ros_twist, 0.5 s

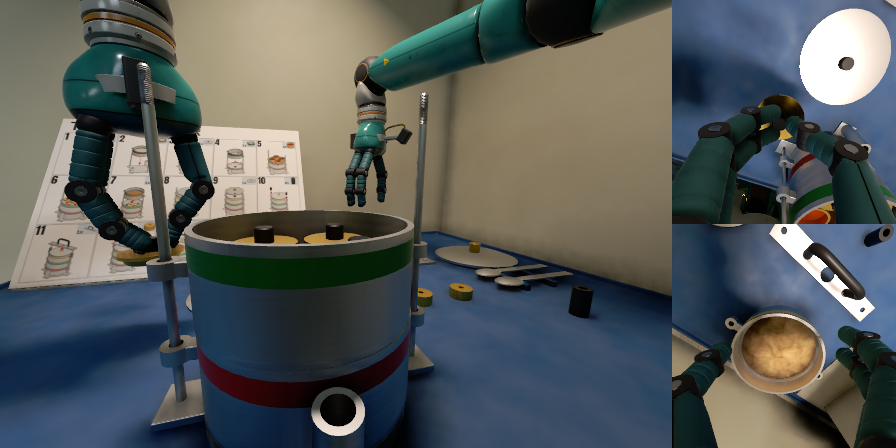R 646 -294 126, 0 0 -100, -58 82 0, 102, tips 0 -60 146, 12 59 147, -12 59 147. L 455 40 109, 0 0 -100, 25 -97 0, 3, tips 0 10 145, 12 -11 147, -12 -11 146. Base. Head -22 9. Camera 186 -35 152, 92 -36 -16, -37 -93 0

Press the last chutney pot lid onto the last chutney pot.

right_twist: {linear: {x: 0.001, y: 0.001, z: 0.000}, angular: {x: 0.00, y: 0.00, z: 0.00}}
right_gripper: {position: 0.103}
right_thumb: {thumb_x: 0.000, thumb_y: 0.000, thumb_z: 0.000}
right_index: {index_x: 0.000, index_y: 0.000, index_z: 0.000}
right_middle: {middle_x: 0.000, middle_y: 0.000, middle_z: 0.000}
left_twist: {linear: {x: 0.000, y: 0.000, z: 0.000}, angular: {x: 0.00, y: 0.00, z: 0.00}}
left_gripper: {position: 0.000}
left_thumb: {thumb_x: 0.000, thumb_y: 0.000, thumb_z: 0.000}
left_index: {index_x: 0.000, index_y: 0.000, index_z: 0.000}
left_middle: {middle_x: 0.000, middle_y: 0.000, middle_z: 0.000}
cmd_vel: {linear: {x: 0.026, y: -0.098}, angular: {z: 0.176}}
head: {pan: 0.00, tilt: 0.00}
